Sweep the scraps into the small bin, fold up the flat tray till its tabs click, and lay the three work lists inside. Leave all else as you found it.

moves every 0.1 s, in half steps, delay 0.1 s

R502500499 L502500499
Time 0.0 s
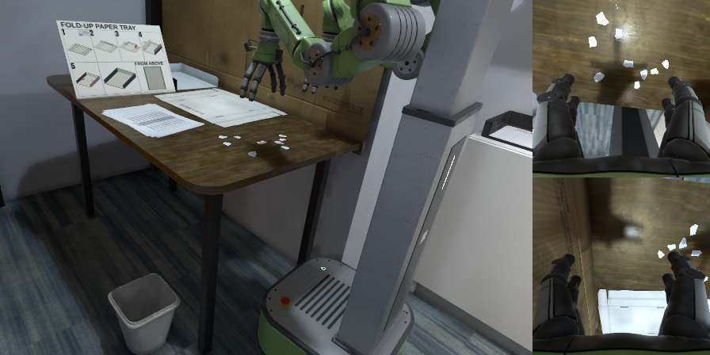C526 R557564574500600500436500423126t518426647i518574647m482574647r482426647e613529530 L505564528500600500564500577126t518574647i518426647m482426647r482574647e541529466

B500502499
B499508496
B498517492
L498498494 B497525488
B496533484
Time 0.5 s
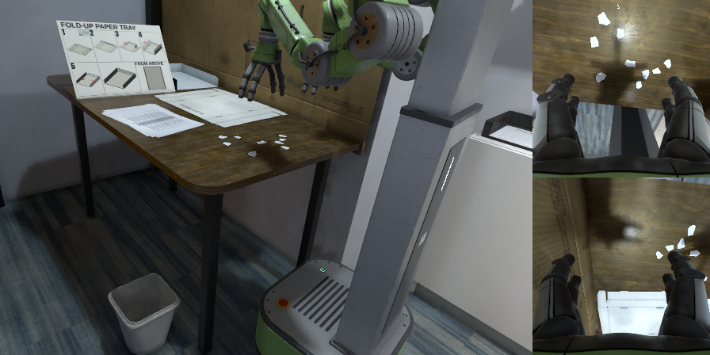C526 R556564572500600499435499424126t518426647i518574647m482574647r482426647e612529527 L504564526500600499565501576126t518574647i518426647m482426647r482574647e539529463

B495541480
B494547477
B494553474
B493558472
R499498498 B493562470
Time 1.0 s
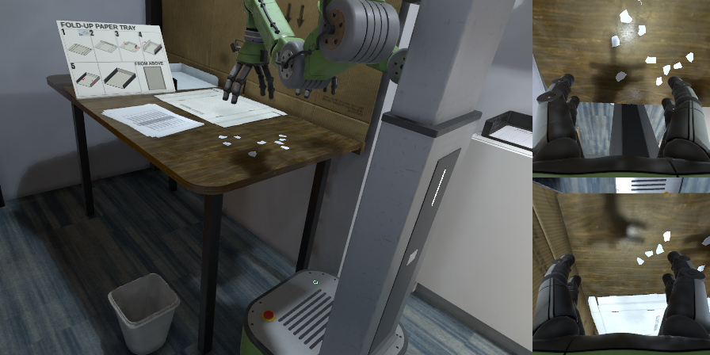C526 R548564551500600500428500431126t518426647i518574647m482574647r482426647e600529501 L493564511500600500572500569126t518574647i518426647m482426647r482574647e520529445

B493564469
B493566468
B493568467
B493568467
B493566468
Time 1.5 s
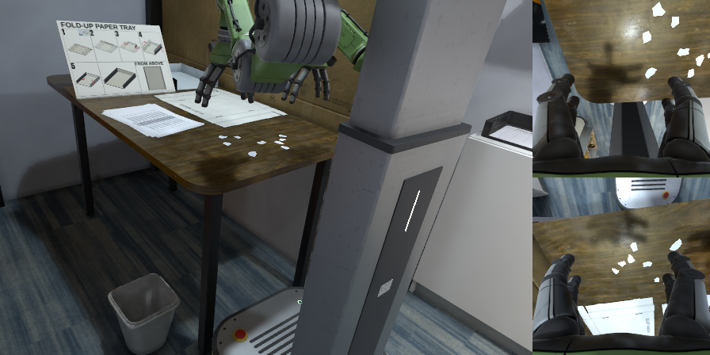C526 R536564526500600500420500440126t518426647i518574647m482574647r482426647e581529471 L476564493500600500580500560126t518574647i518426647m482426647r482574647e496529424

B493563470
B493559472
B493555473
B494550475
B495544479
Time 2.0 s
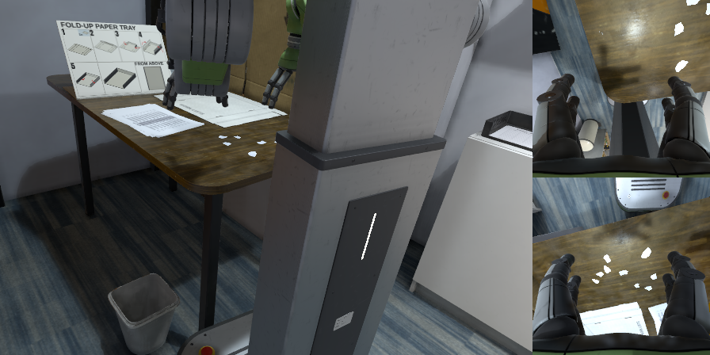C526 R524564508500600500415500448126t518426647i518574647m482574647r482426647e565529450 L461564480500600500585500552126t518574647i518426647m482426647r482574647e476529411

B496536483
B497528486
B497521490
B498512494
hold
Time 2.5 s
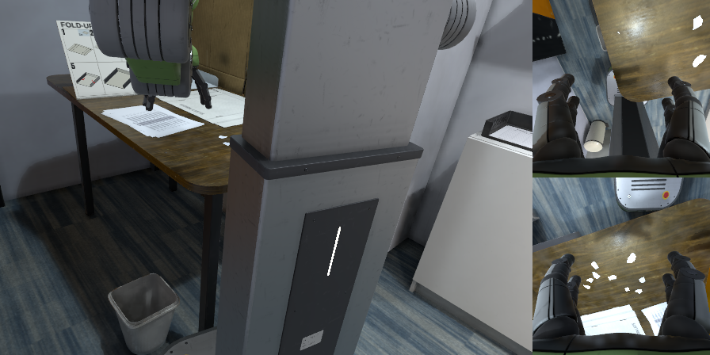C526 R516564498500600500412500452126t518426647i518574647m482574647r482426647e553529436 L451564474500600500588500548126t518574647i518426647m482426647r482574647e461529403

hold
hold
hold
hold
hold
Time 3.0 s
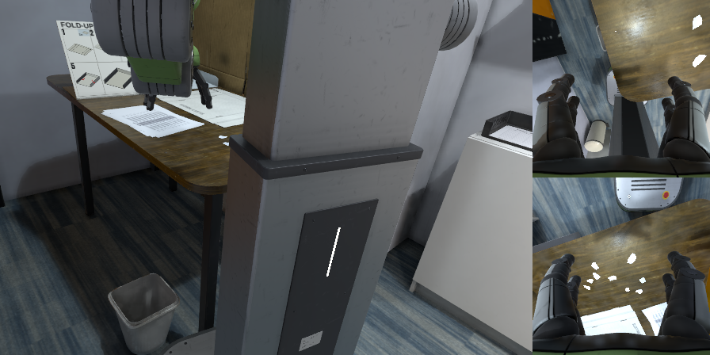C526 R517564498500600500412500452126t518426647i518574647m482574647r482426647e553529436 L452564475500600500588500548126t518574647i518426647m482426647r482574647e461529403

R508512506503494492500t500504500i500496500m500496500r500504500 L489512494498500510500
R521530519507486481500t500509500i500491500m500491500r500509500 L478528493497500524500
R537552537512474465500t500512500i500489500m500489500r500511500 L462544493496502544500
R546564556519462455500t500510500i500489500m500489500r500511500e498516507 L447552493497504561500e506536479
R546564568521454448500t500507500i500489500m500489500r500511500e501502502 L438544501504508571500e505538472
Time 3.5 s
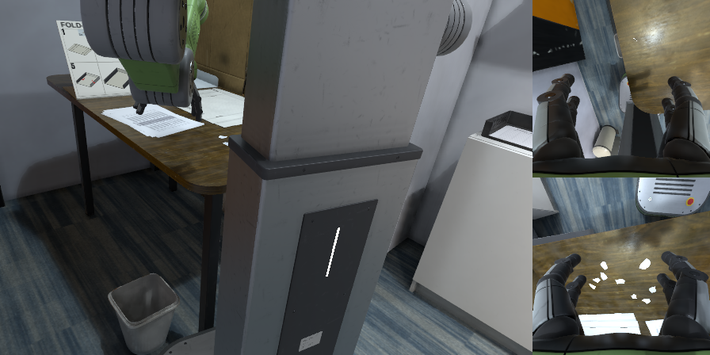C526 R523572504518598507421519441110t518437647i518563647m482563647r482437647e552532438 L445571473477597497586522547126t518574647i518426647m482426647r482574647e462532402

R540556577522450443500t500505500i500489500m500489500r500511500 L438528511510514573500
R530542583525448444500t500505500i500489500m500489500r500511500 L447508525518522572500
R521530588525448446500t500506500i500489500m500489500r500511500 L456492538522528568500
R513522592524446448500t500507500i500489500m500489500r500511500 L471480549523532563500
R506514593522446449500t500508500i500489500m500489500r500511500 L483474557524536556500
